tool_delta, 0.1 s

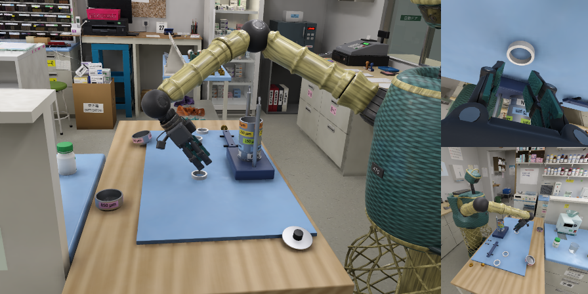R -41 505 1154, 61 79 8, -13 0 99, 46. Base. Camera 581, 2 37 93, 100 -4 0

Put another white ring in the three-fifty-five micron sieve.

R501500501500500500500 B500500500
